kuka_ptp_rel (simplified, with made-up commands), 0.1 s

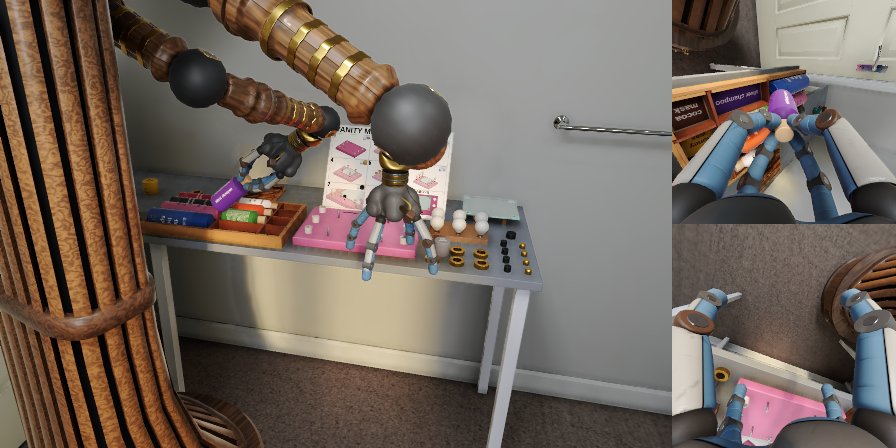R joints 98 66 -122 120 52 -77 -57, 410 -459 96, 0 0 -100, 0 100 0, 195, tips 0 -110 179, 109 0 179, 0 109 179, -109 0 179. L joints -89 66 107 83 -115 -92 -18, 441 11 182, -26 74 -62, -82 17 55, 20, tips 0 19 179, 19 0 178, 0 -20 179, -21 0 179. Torso joints 500. Base. Camera -580 -942 653, 77 50 -40, 55 -84 2

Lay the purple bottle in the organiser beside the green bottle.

L: PTP_REL {A1 0.70, A2 -0.97, A3 0.01, A4 -2.33, A5 -0.03, A6 -0.69, A7 1.51}
L: GRIP(5.7)
